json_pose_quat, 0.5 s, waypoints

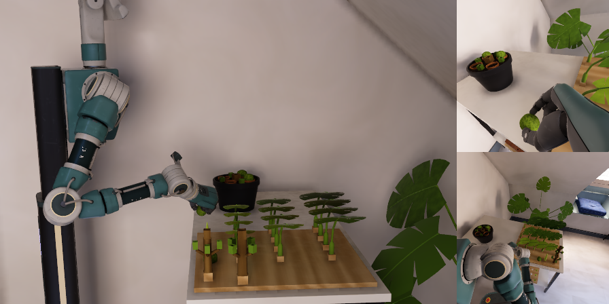R 341 -126 85, 7 70 -71, 100 -10 0, 14, tips 15 27 124, 15 67 125, 7 45 63, -10 43 56, -22 42 51. Base. Camera -196 -1810 594, 35 92 -19, 93 -36 -2
{"arm": {"position": [0.341, -0.126, 0.085], "rotation": [0.256, -0.685, -0.621, -0.282], "gripper": 0.014, "thumb": [0.015, 0.027, 0.124], "index": [0.015, 0.067, 0.125], "middle": [0.007, 0.045, 0.063], "ring": [-0.010, 0.043, 0.056], "little": [-0.022, 0.042, 0.051]}, "base": [0.000, 0.000, 0.000]}

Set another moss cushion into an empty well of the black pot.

{"arm": {"position": [0.409, -0.035, 0.123], "rotation": [0.238, -0.679, -0.648, -0.250], "gripper": 0.000, "thumb": [0.015, 0.035, 0.122], "index": [0.017, 0.058, 0.123], "middle": [0.006, 0.045, 0.064]}}
